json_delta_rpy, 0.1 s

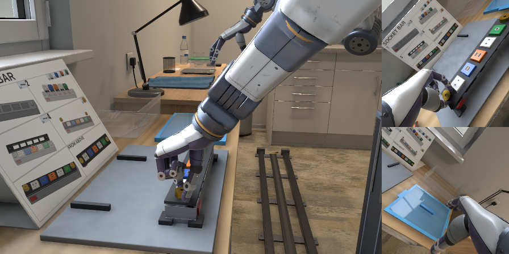R 309 -410 236, 0 0 -100, 100 0 0, 96, tips 15 -12 123, 21 106 124, 4 106 125, -13 107 122, -28 104 102. L 370 235 72, 1 2 -100, -93 36 0, 4, tips -1 -32 124, 30 -57 124, 7 -44 70, -10 -42 62, -22 -41 56. Base. Camera 275 823 368, 13 -95 -28, -99 -14 0

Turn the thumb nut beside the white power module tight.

{"left": {"grip": 0.17, "thumb": {"thumb_x": 6.6, "thumb_y": 2.6, "thumb_z": -0.2}, "index": {"index_x": -5.8, "index_y": -2.1, "index_z": -0.2}}}
